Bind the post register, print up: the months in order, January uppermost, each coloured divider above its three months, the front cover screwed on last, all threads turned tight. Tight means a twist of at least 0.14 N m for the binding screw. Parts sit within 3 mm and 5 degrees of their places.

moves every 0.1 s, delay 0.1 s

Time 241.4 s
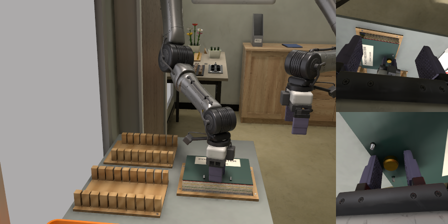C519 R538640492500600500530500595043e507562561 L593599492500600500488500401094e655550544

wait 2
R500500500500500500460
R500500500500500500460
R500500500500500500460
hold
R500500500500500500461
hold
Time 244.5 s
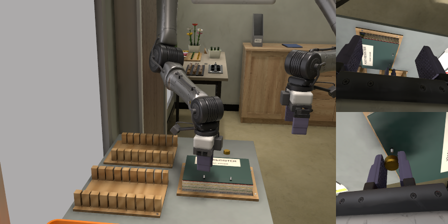C519 R528631490500600500530500595023e498563563 L593599492500600500489500401094e655550544

R500518500
R500517500
R500510500
R499505500
hold
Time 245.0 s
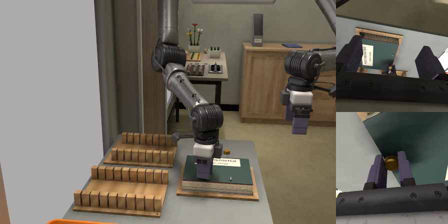C519 R528638490500600500530500595023e500562561 L592599492500600500489500401094e655550544

hold
hold
R500501500
R500503500500504500500
R500502499500523500500
R500502499500544500500
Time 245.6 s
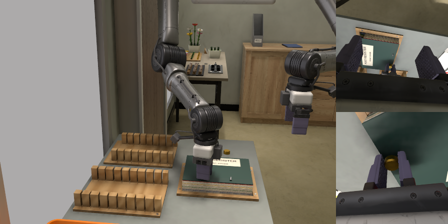C519 R528638490500600500532500595023e500562561 L592599492500600500488500401094e655550544

R500502499500554500500
R500502499500556500500
R500502499500556500500
R500502499500556500500
R500502499500556500500
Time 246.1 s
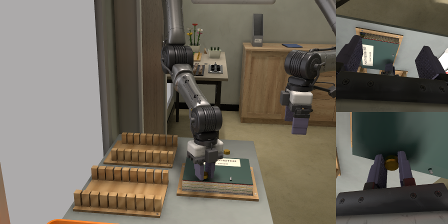C519 R528638490500600500595500530023e509563564 L592599492500600500489500401094e655550544

R500502500500556500500
R500502500500556500500e511498501
R500502500500556500500e502499499
R500502500500556500500e498500499
R500502500500556500500e498500499
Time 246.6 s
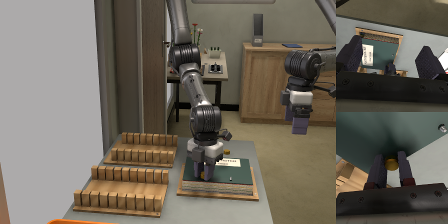C519 R528638490500600500574500433023e515563565 L592599492500600500489500401094e655550544

R500502500500556500500e500500500
R500502500500556500500e502500500
R500502500500556500500e501500500
R500502500500556500500e499499500
R500502500500556500500e498499500
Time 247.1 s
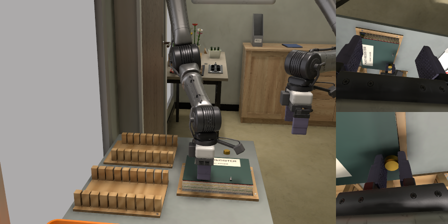C519 R528638490500600500479500402023e515563565 L592599492500600500488500401094e655550544

R500502500500552500500e500500500
R500502500500532500500
R500502500499512500500 L500500500
hold
hold
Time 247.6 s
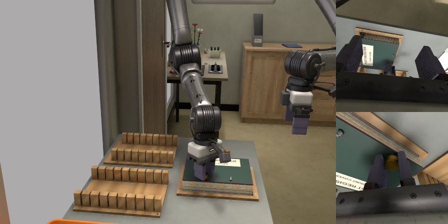C519 R528638490500600500421500439023e516563566 L592599492500600500489500401094e655550544

R500500500
hold
hold
hold
R500500500500500500510
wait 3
R500500500500499500500
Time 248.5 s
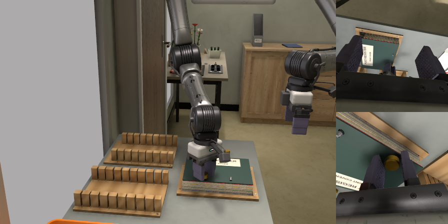C519 R528638490500600500421500439033e516563566 L593599492500600500488500401094e655550544

R500501500500482500500
R500502499500461500500
R500501499500450500500
R500500500500447500500
R500501501500447500500
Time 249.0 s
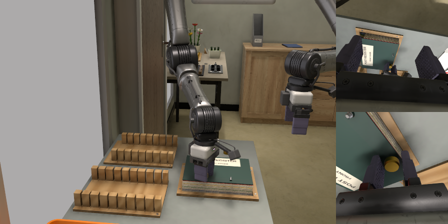C519 R528639490500600500458500409033e512563565 L592599492500600500489500401094e655550544

R500501500500447500500e481499494
R500500500500447500500
R499499500500447500500
R500500500501447500500
R500500500501447500500
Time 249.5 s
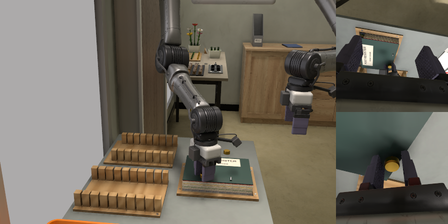C519 R528639490500600500554500416033e502563562 L592599492500600500488500401094e655550544

R500500499500447500500
R500500500500447500500
R500500500500447499500e485494490
R500500500500447499500
R499500500500448500500
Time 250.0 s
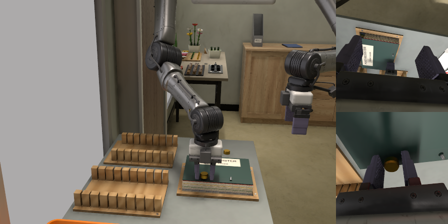C519 R528639490500600500600500501033e495560558 L593599492500600500489500401094e655550544

R500500500500448500500
R500500500500447500500
R500500500500447500500
R500500500500447500500
R500500500500447500500
